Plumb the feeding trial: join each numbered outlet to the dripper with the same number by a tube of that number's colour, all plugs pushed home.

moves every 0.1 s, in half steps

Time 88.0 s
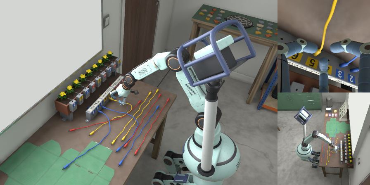C541 R487795571466592519455502411027t500479632i519511633m481511633e563678526

R559466505494554493500
R562474513494560493500
R564480519492562492500
R563484525492564492500
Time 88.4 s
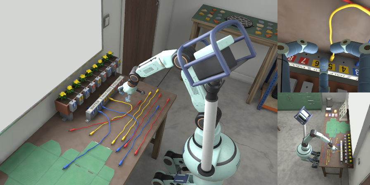C541 R500789573481595525422501438026t500479632i519511633m481511633e570673523

R561488527492564493500
R562494529491562496500
R562500531491562498500
R561504534491562498500
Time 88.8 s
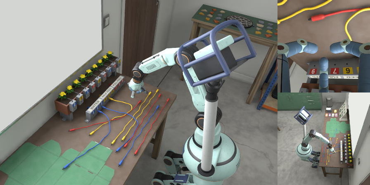C541 R515788580495597524402500481026t500479632i519511633m481511633e572672524

R559510534490562500500
R557516536490562500500
R557524536490560502500
R553536535492552502500
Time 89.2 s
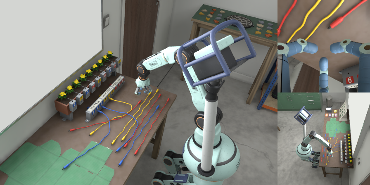C541 R528791587505599516404500527026t500479632i518511633m481511633e573674530

R546544533494540501500
R537546527498528500500
R527542521500516500500
R515532513500506500500
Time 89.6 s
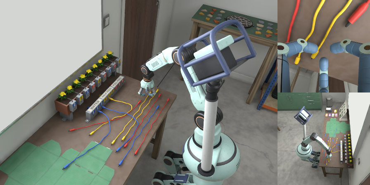C541 R536801593507599512413500549026t500479632i518511633m481511633e571678537

R505518505
R502508502
hold
hold
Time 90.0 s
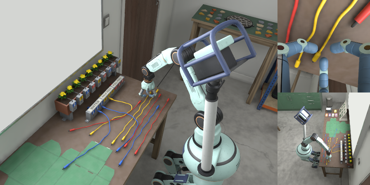C541 R537803594507599512413500549026t500479632i518511633m481511633e571679538

hold
R500502502
R501502506
R502504510
R500504510
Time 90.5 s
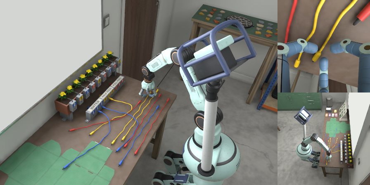C541 R537804596507599512413500549026t500479632i518511633m481511633e570680539

R500502510
R503502512
R502506510
R502508508
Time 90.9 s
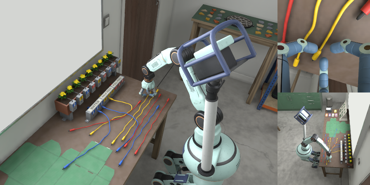C541 R538805598507599512413500549026t500479632i518511633m481511633e570681540

R501508506
R500508502
R500510500
R500510500
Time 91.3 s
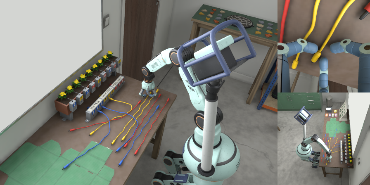C541 R538807598507599512413500549026t500479632i518511633m481511633e569682542

R500510500
R500508500
R500500500
hold
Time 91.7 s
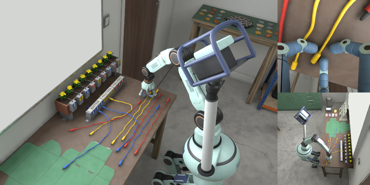C541 R538807598507599512413500549026t500479632i518511632m481511633e569682542

Ri501500501
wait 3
Rt500502500i499499501m502499500
Rt500505500i496498500m504497500
Rm504497500
Rt500504500i496497500m505497500
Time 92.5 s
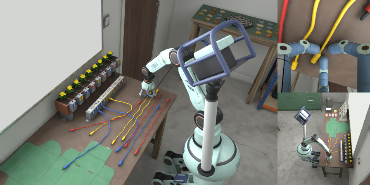C541 R538807598507599512413500549018t500483632i515509632m485508633e569682542

Rt500503500i496497500m505498500
R500500498t500503500i496497500m505498500
Rt500504500i496498500m505497500
R500500500t500504500i496498500m505497500
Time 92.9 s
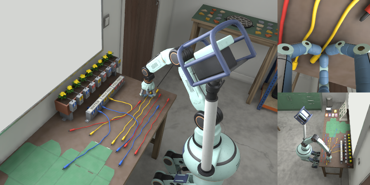C541 R538808598507599512413500549008t500487633i511506633m490506633e569682542

Rt500504500i496498500m505497499
Rt500505500i496497500m505497500
Rt500500499i495497500m505496500
Rt500499499i495497499
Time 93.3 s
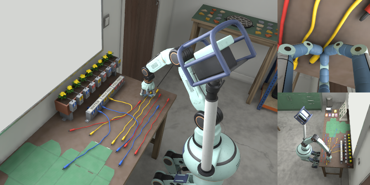C541 R538807598507599512413500549003t500488634i508505634m495504634e569682542

Ri494496499m505496499
Ri494497498
R502502500i493497498m505497498
Rt500503498i495498496m505498496
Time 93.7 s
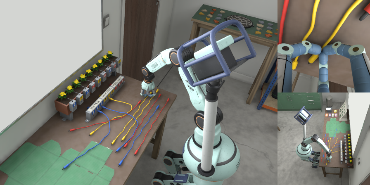C541 R538807598507599512413500549002t500486634i507503635m495502635e569682542

Rt500514491i482491483m518490483
Rt500522482i472485467m528485466
Rt500526476i468483457m532483456
Ri470483459
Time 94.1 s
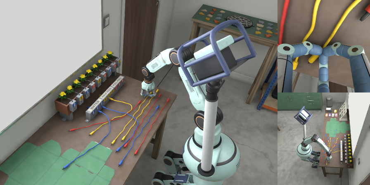C541 R538807598507599512413500549000t500488633i505503633m496502634e569682542

hold
Rt500525477
hold
hold
Rt500525476
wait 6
R500500500
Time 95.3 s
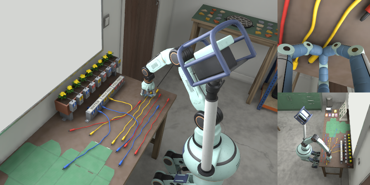C541 R538807598507599512413500549000t500489633i505503633m495502634e569682542

R500496500
R500486500t500524478i471483463m531483460
R500476500t500521483i473485470m528485468
R500470500t500518486i477487476m525486474
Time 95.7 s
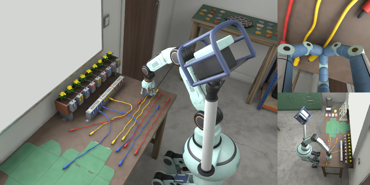C541 R538804598507599512413500549000t500489633i505503634m495502634e570681541

R500470500t500514489i481489482m521488480
R500478500t500514490i482489483m520489481
hold
hold
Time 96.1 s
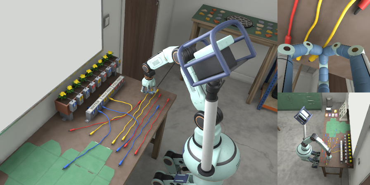C541 R538800598507599512413500549000t500488633i505503634m495502635e572678539

hold
hold
hold
R493494495500496500500
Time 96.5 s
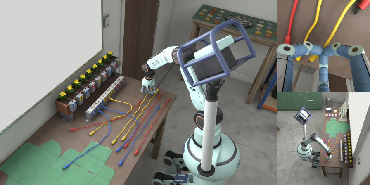C541 R538800598507599512413500549000t500488633i505503634m495502635e572679539

R485488489500490500500
R475482481500480500500
R466478475500468500500
R458478468500456500500
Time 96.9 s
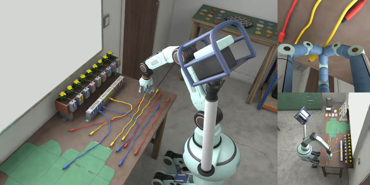C541 R531796593505599514405500531000t500488633i505503634m495502635e572677535

R455480463502448500500
R452484461502444502500
R451488462500444502500t500517487i479488478m523487476
R451494462500444500500t500515489i480488481m522488479
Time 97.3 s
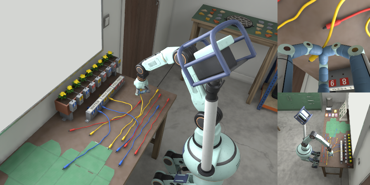C541 R521793585498599516401500489000t500488633i505503634m495502635e571675530

R450496460502444500500t500518486i477487476m524487474
R448498460502442502500t500520484i475485472m527485470
R449500462500442502500t500522481i473484467m529484465
R449502462500444502500t500524478i471483463m531483460
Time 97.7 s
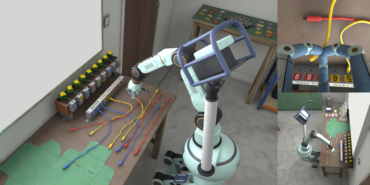C541 R509792576491599515415500448000t500489633i505503634m495502635e569675527

R449502462500444502500t500526475i469482458m532482455
R449504464500444502500
R447508467500444502500
R443512466500448502500
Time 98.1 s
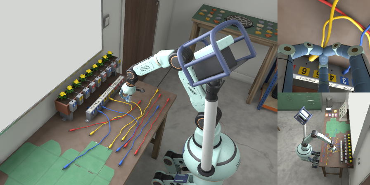C541 R498794568485598510443500418000t500489633i505503634m495502634e566676526

R437514465500454502500
R435518467500464502500t500523479i471483464m530483461
R437520473500476502500t500520483i474485471m528484469
R444520480500488502500t500517486i477487477m524486475
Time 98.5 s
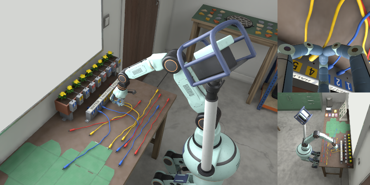C541 R484798562482598507465500406000t500489633i505503634m495502635e558682526

R456518485t500514490i481489483m520489481
R474512492i481489482
R487506499
R494504501t500514489
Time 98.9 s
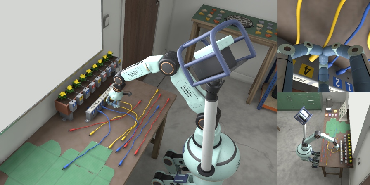C541 R478800560482598507465500406000t500489634i505503634m495502635e554686527

hold
hold
hold
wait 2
R498502500500496500500
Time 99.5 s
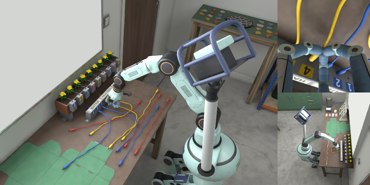C541 R478800560481598507465500406000t500489634i505503634m495502635e553686527

R497504503500494498500
R495504503500496498500
R492504502
R492506500
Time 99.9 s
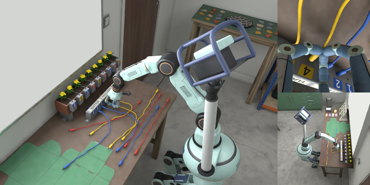C541 R477801561482598506468500405000t500489634i505503634m495502635e552688527

R492506500
R492504502500500502500
R492502502501500506500
R492500502504500509500
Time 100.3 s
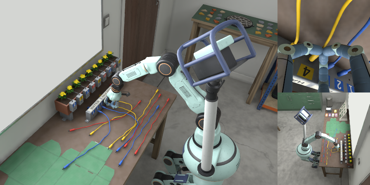C541 R475802561480598506468500405000t500489634i505503634m495502635e552689528

R493498504507500513500
R489498507507500513500t500517487i478487478m523487476
R487500507507500513500t500519484i476486473m526485471
R485500507507500515500t500521482i473484469m528484467
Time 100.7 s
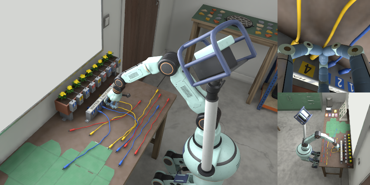C541 R474802561472595511468501405000t500489634i505503634m495502635e553687527

R485498507507500515500t500523479i471483464m530483462
R481496508507500513500t500525476i470482460m532482457
R479498509505500511500t500526475i469482457m532482454
R479498509504498509500m532482455
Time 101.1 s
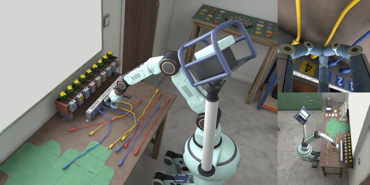C541 R474802562464592515467502406000t500489633i505503634m495502635e554685526

Ri469482458
hold
hold
R495498503500500500500t500525476
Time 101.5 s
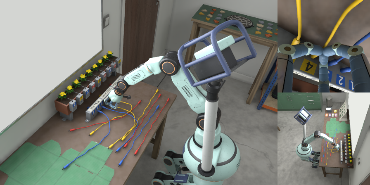C541 R473802562463591516467503405000t500489633i505503634m495503635e554685526

R502498500t500518483i477486471m525486469
R504500499t500502495i496497490m505497489
R504500499t500491499i511506498m488507497
R503498497t500489500i514508499m485509498
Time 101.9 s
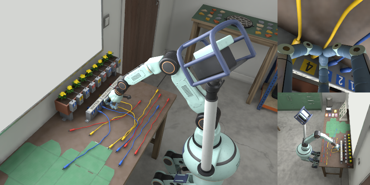C541 R473802562463591516467503406001t500488631i506504630m494503631e555685526

R507494496t500489501i516509502m486509501
R515486495500502500500t500495501i508504502m493505502
R525476494500506500500t500499500i502501501m498501501
R540468497500516498500
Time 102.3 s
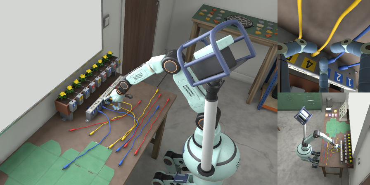C541 R477799561463591516466503406028t500478633i520511632m481511632e558681524

R554462502499526496500t500501500
R566462510497538495500
R574466518496550493500
R574474529496558491500
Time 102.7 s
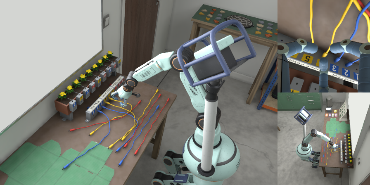C541 R491791563471593524441502419027t500479633i519511633m481511632e567674521

R574480537496560491500
R575486543494562491500
R574490545492562493500
R572494546492562493500
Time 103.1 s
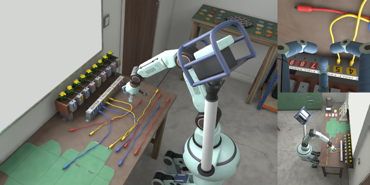C541 R507787572489595528412503453027t500479633i519511633m481511632e572671521

R572496546492562493500
R570500548493562495500
R571504550491560496500
R571510552491560498500
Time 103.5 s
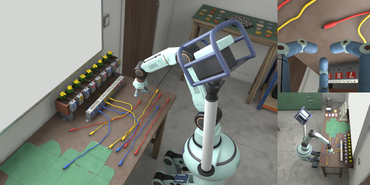C541 R524787583504597523400505498027t500479633i519511633m481511632e574671525

R569512550491558498500
R569518550492556500500
R567526551492554500500
R564536549494544501500
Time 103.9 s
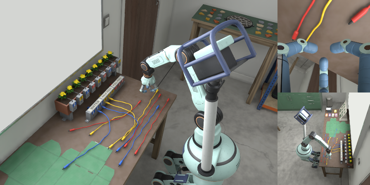C541 R539791594512598513408506540027t500479633i519511633m481511632e574674533

R557542545496530501500
R544542533498518500500
R532538524500508500500
R520528514
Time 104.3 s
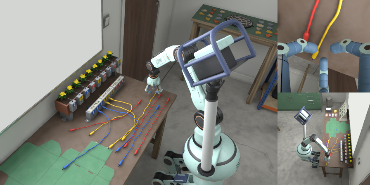C541 R549800601513599508416507554027t500479633i519511633m481511632e574679541

R510518508
R502508502
hold
hold
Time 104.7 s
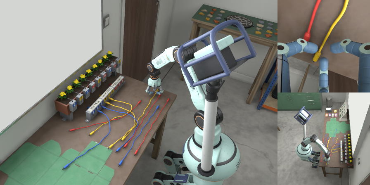C541 R550803602513599509416507554027t500479633i519511633m481511632e574680543

R500500500
hold
R501502504
R502504510500502500500
R503504512
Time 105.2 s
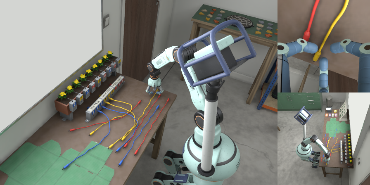C541 R551803603513599509416507554027t500479633i519511633m481511632e574680544

R502504510500502500500
R502504510
R502504510500502500500
R502506510
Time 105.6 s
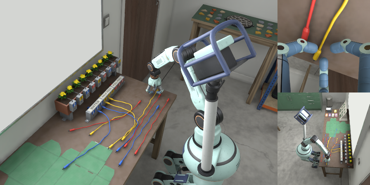C541 R551804606514599508417507555027t500479633i519511633m481511632e573682545

R501508506
R501510504
R500510502
R500510500
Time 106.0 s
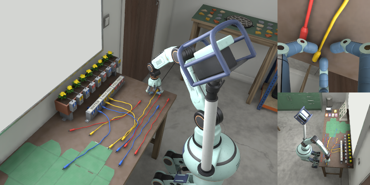C541 R551807606514599508417507555027t500479633i519511633m481511632e573683547

R500510498
R500508500
R500500500
hold
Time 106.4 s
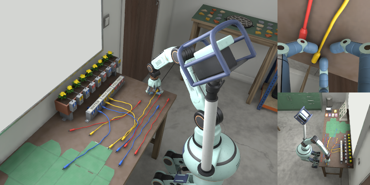C541 R551807606514599508417507555026t500479632i518511632m481511632e573683547

hold
hold
hold
hold
Rt500503500i497498500m503498500
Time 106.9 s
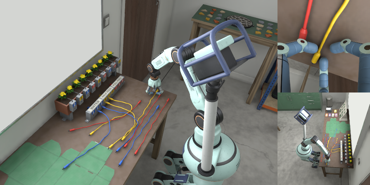C541 R551807606514599508417507555026t500479632i518511633m481511632e573683547

Rt500504500i496498500m504498500
Rt500504500i496498500m504498500
R500502500t500504500i496497500m504498500
Rt500504500i496497500m504498500
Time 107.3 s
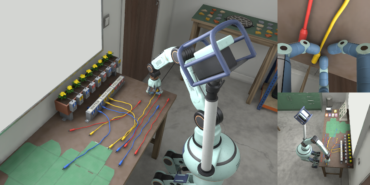C541 R551807606514599508417507555016t500484632i514508633m486508633e573683547

R500500500t500504500i496497500m504497500
Rt500504500i496498500m504497500
Rt500504500i495498500m504497500
Rt500504500i495498500m504497500
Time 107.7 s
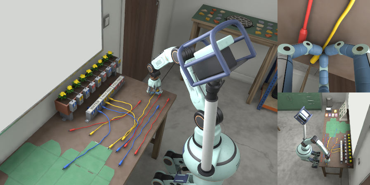C541 R551807606514599508417507555006t500488633i509505633m490505633e573683547

Rt500505500i495498500m505497500
Rt500505500i496497500m505497500
Rt500506499i495497499
Rt500501498m505497499
